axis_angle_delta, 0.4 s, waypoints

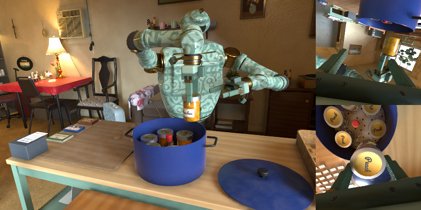R 588 -180 1073, 0 1 -100, -80 59 1, 70. L 462 -17 1044, 9 -98 -17, 100 9 1, 96. Base. Camera 1352 -452 1282, -94 17 -28, 19 98 -5

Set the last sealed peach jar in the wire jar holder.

right position: 1.6 -1.4 -7.5; rotation: 0.08 -0.04 1.00 3.8; gripper: 5.8
left position: 0.0 0.0 0.0; rotation: -0.53 -0.49 -0.70 0.1
base: 0.0 0.0 0.0
